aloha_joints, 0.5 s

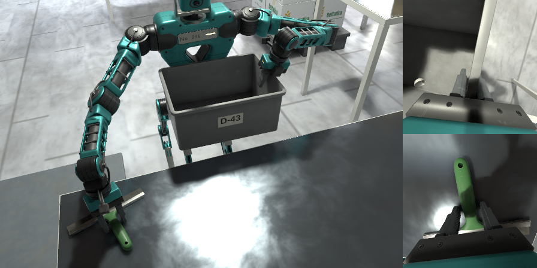R joints 70 35 -48 34 -119 81 -27, 628 -427 815, 20 7 -98, 32 -95 0, 47. L joints 70 64 -57 131 -68 102 -113, 280 203 948, -25 -21 -94, 1 97 -22, 20. Torso joints 128. Camera 1256 -281 1671, -72 17 -67, 27 96 -6
[1.225, 1.117, -0.989, 2.278, -1.179, 1.772, -1.974, 0.21, 1.221, 0.604, -0.839, 0.588, -2.069, 1.415, -0.466, 0.50, 0.128]

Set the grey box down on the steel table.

[1.275, 1.079, -0.975, 1.931, -1.223, 1.784, -1.976, 0.02, 1.217, 0.629, -0.835, 0.640, -2.064, 1.439, -0.444, 0.70, 0.129]
